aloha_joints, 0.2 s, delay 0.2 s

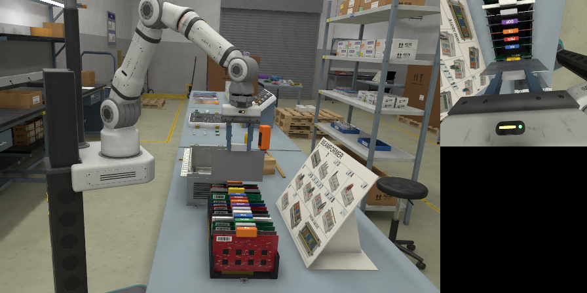R joints 62 23 98 0 58 -127, 306 -467 273, 0 0 -100, -91 42 0, 49. Torso joints 594. Base. Camera -250 -1379 549, 46 85 -26, 88 -46 5
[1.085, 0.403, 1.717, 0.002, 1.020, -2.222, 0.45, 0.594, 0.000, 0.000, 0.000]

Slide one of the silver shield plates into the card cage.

[0.935, 0.239, 1.915, 0.003, 0.990, -2.073, 0.36, 0.594, 0.000, 0.000, 0.000]
